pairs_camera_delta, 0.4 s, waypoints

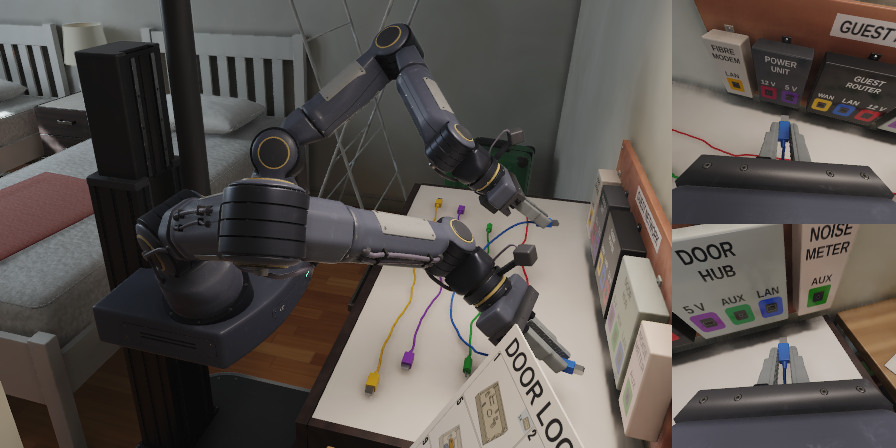R 315 190 800, 70 70 -9, -49 39 -78, 14. L 383 -11 1053, 80 57 18, -11 44 -89, 14. Base. Camera 610, 0 -90 -44

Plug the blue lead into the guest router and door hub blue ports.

R: position x=+0 y=-20 z=-13 rotation rx=-0.1 ry=-9.4 rz=-4.6 grip=-14 | L: position x=-9 y=+47 z=-76 rotation rx=+0.0 ry=+8.4 rz=+4.3 grip=-14 | base forward=+0 left=+0 turn_left=+0.0
